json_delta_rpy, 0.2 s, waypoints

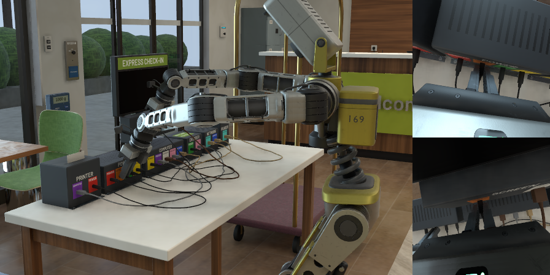R 678 -82 178, 49 -9 -87, -17 -98 0, 11. L 669 147 53, 49 -9 -87, -18 -98 0, 11. Base. Camera -148 1686 523, 32 -93 -20, -95 -32 0

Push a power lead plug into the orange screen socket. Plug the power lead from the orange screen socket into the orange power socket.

{"right": {"position": {"x": 12.2, "y": -2.3, "z": -2.2}, "rotation": {"roll": 0.1, "pitch": -1.6, "yaw": 0.0}, "grip": 0.00}, "left": {"position": {"x": 12.9, "y": -1.7, "z": -1.2}, "rotation": {"roll": -0.5, "pitch": -1.8, "yaw": 0.0}, "grip": 0.00}, "base": {"forward": 0.1, "left": 0.0, "turn_left": 0.0}}
